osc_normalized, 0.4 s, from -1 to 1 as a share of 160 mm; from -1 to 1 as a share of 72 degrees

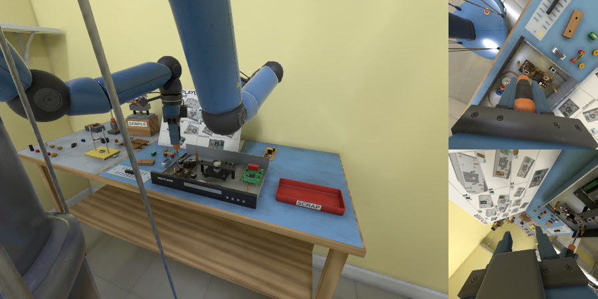R 517 -402 242, 59 54 -60, -75 8 -66, 50. L 406 -194 166, 0 0 -100, 98 -18 0, 30. Base. Camera -269 -182 436, 87 -24 -43, -26 -97 1

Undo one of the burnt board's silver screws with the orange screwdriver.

[0.000, 0.000, 0.000, 0.000, 0.000, 0.000, -0.07, 0.000, 0.005, -0.001, -0.001, -0.003, -0.664, 1.00, 0.000, 0.000, 0.000]
